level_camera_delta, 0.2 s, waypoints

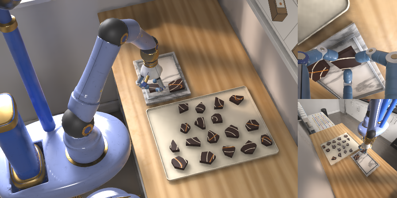R -101 1530 1331, 0 100 -1, -67 0 74, 37, tips 0 -27 133, 21 12 132, -23 15 133. Base. Camera 2428, -6 77 64, 100 8 0

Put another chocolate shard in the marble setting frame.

R500500499501500500485t500508495i495497498m508490494 B500500500
